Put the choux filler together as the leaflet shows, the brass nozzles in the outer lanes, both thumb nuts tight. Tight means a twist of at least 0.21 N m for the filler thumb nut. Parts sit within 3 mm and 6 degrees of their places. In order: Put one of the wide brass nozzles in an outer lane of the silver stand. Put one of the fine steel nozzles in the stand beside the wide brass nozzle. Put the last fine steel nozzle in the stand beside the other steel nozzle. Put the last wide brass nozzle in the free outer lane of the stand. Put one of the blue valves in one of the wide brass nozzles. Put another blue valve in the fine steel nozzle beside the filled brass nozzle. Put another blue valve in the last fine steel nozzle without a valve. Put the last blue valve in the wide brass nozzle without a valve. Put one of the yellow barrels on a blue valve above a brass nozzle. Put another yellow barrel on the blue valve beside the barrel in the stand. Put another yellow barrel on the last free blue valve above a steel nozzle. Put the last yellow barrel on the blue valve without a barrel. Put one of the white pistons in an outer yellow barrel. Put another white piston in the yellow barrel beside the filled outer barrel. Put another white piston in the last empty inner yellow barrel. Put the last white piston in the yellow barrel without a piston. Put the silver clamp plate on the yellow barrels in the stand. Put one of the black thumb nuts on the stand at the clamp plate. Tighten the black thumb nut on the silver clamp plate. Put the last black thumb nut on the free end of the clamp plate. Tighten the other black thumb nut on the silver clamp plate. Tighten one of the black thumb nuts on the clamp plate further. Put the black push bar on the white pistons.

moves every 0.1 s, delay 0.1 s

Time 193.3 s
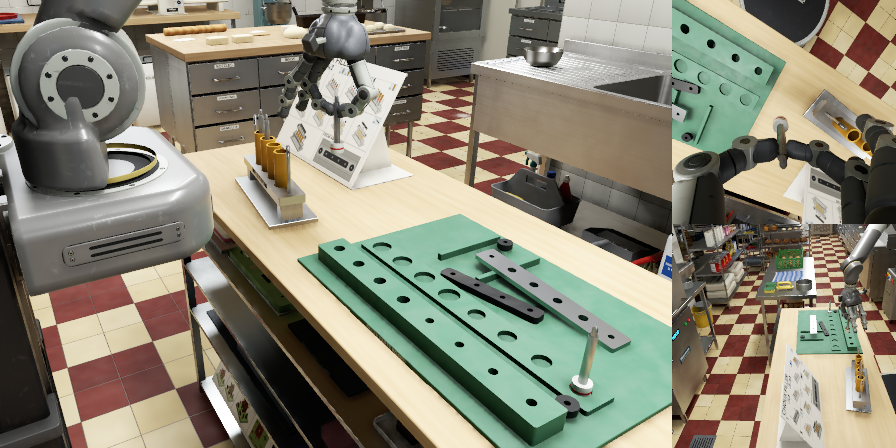C526 R497568511497600501415496552006t500483657i530596675m500511659r470598675e481448425

R462494547501487501500
R463496547501488501500
R463500547501489500500
R463504545501490500500
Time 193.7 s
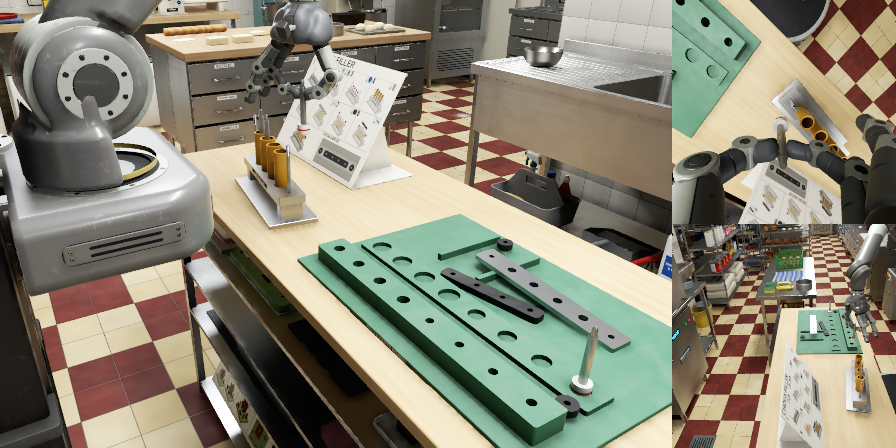C526 R480566532496600501406495534006t500483657i530596675m500511659r470598675e481454440

R467508540501491500500e498522534
R472512533501493500500
R481516522501496501500
R489517513501497500500
